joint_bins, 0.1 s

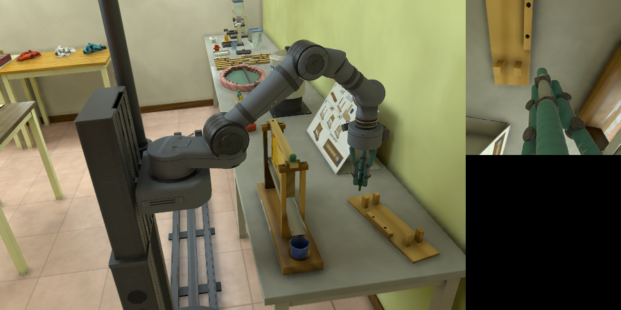R joints 15 -25 47 85 -15 55 26, 640 43 155, 2 0 -100, -49 -87 -1, 17. Torso joints 811. Base. Camera 164 -961 865, 6 87 -49, 99 -11 -7

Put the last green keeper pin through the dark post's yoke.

126 123 115 138 127 131 134 19 128 128 128 128
